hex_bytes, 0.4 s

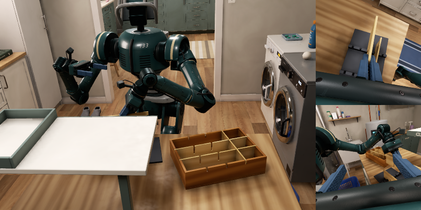R -310 456 1318, 92 7 -38, -38 -9 -92, 110. L -194 589 1096, -62 78 -8, -13 0 99, 4. Base. Camera 1632, -3 44 90, 100 7 0

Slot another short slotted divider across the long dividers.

8008008008008008000005F969E60AA1A7FF548FFA800800800
